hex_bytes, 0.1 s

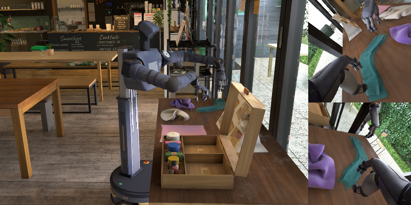R 326 652 2146, 0 100 0, 83 0 56, 41, tips 15 20 124, 24 76 125, 6 76 125, -10 40 66, -22 40 59. L 512 630 2367, 0 100 0, -4 0 100, 50, tips 15 -14 125, 24 -79 125, 6 -80 126, -10 -40 66, -21 -39 60. Base. Camera 743, 0 30 95, 100 2 0

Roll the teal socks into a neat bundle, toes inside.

7FC82E83B7ED814853A857F378081D80482C8128008338118007FF8168007F381A8008008008008008007A2800800800800800800800800800800800800800800800800800800
